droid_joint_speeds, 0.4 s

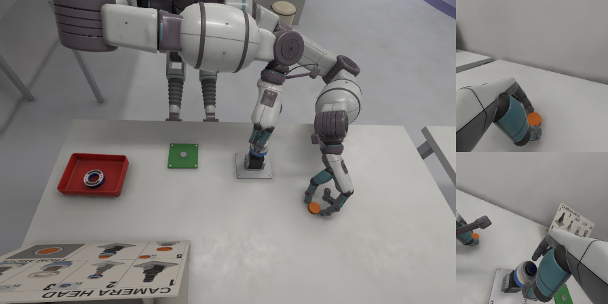R joints 151 0 -96 100 -100 101 -60, 645 230 152, 3 -2 -100, 91 -41 4, 36, tips 21 19 153, 21 97 155, 8 54 91. L joints 71 67 -28 113 44 -67 88, 801 414 20, 38 -40 -84, -75 -66 -2, 20, tips 23 -29 153, 23 -83 155, 9 -54 93. Torso joints 275. Camera 1071 64 720, -56 10 -83, 6 100 8

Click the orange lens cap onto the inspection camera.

[0.02, 0.00, 0.02, -0.01, 0.02, 0.02, -0.02, 0.71, 0.000, 0.000, 0.000, 0.000, 0.000, 0.000, 0.001, 0.000, 0.004, 0.03, 0.01, 0.01, 0.02, 0.02, -0.03, -0.01, 0.98, 0.002, -0.019, -0.003, 0.005, 0.019, -0.003, 0.000, 0.002, -0.015, 0.000]
